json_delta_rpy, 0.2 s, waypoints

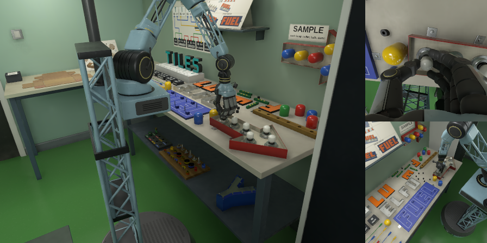R 539 44 77, -1 0 -100, 23 -97 0, 26, tips 0 -24 176, 30 13 176, 0 25 179, -30 14 176. Camera -163 -1074 630, 34 84 -42, 92 -39 -4

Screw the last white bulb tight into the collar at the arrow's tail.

{"arm": {"position": {"x": 0.8, "y": -2.0, "z": 1.2}, "rotation": {"roll": -0.1, "pitch": -0.5, "yaw": -44.1}, "grip": 0.05, "thumb": {"thumb_x": 0.0, "thumb_y": 15.7, "thumb_z": -6.1}, "index": {"index_x": 0.0, "index_y": 0.0, "index_z": -0.2}, "middle": {"middle_x": 0.0, "middle_y": -13.8, "middle_z": -4.0}, "ring": {"ring_x": 0.0, "ring_y": 0.0, "ring_z": -0.2}}}
